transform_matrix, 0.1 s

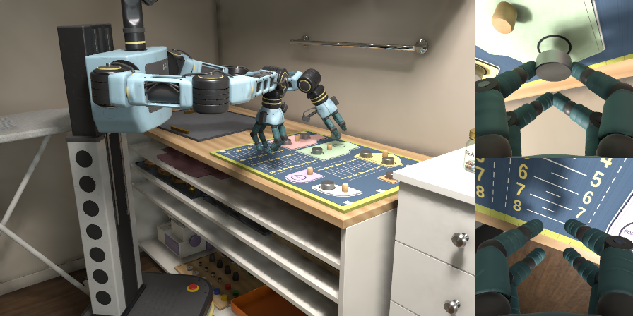R 448 35 87, -11 5 -99, 90 -42 -12, 22, tips 19 -19 131, 19 19 131, -19 19 131, -19 -19 131. L 676 315 69, 51 13 -85, -26 97 0, 29, tips 19 22 130, 19 -23 131, -19 -6 125, -19 4 125. Base. Camera 632 -1358 506, -19 93 -31, 98 19 -4
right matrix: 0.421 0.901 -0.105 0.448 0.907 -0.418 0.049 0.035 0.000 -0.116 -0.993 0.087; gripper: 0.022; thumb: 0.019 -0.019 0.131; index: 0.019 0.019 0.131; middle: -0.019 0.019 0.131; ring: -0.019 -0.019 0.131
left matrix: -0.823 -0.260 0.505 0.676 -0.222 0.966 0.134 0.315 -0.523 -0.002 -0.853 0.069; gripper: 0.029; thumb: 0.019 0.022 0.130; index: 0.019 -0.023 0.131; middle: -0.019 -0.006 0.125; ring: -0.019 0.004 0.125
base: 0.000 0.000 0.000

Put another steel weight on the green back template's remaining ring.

right matrix: 0.421 0.901 -0.105 0.448 0.907 -0.418 0.048 0.035 0.000 -0.116 -0.993 0.087
left matrix: -0.822 -0.261 0.507 0.687 -0.223 0.965 0.135 0.318 -0.524 -0.002 -0.851 0.044; gripper: 0.015; thumb: 0.019 -0.006 0.118; index: 0.019 0.021 0.105; middle: -0.019 0.016 0.110; ring: -0.019 -0.017 0.111
